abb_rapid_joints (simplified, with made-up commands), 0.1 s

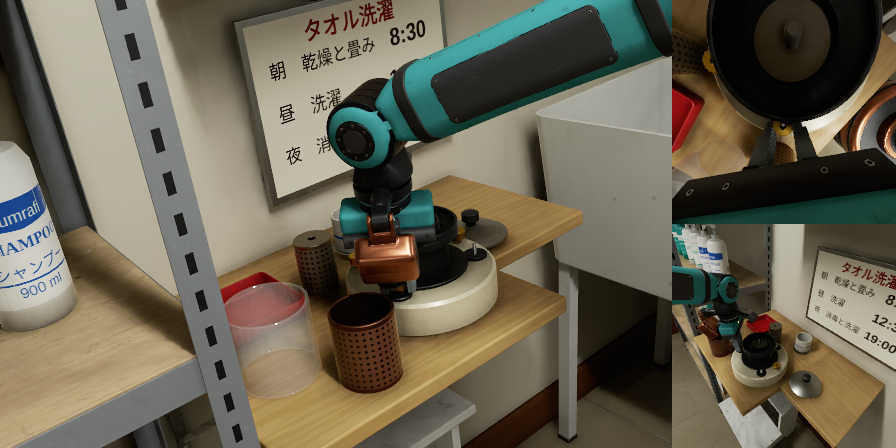R joints -16 3 108 -8 65 -115, 667 142 74, 10 -10 -99, -72 -70 0, 23. Camera 59 667 518, 74 -54 -40, -64 -75 -16
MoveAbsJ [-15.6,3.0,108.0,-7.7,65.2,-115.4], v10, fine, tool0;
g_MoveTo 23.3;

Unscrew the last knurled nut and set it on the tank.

MoveAbsJ [-14.6,1.9,109.2,-5.1,62.3,-143.0], v150, fine, tool0;
g_MoveTo 15.5;
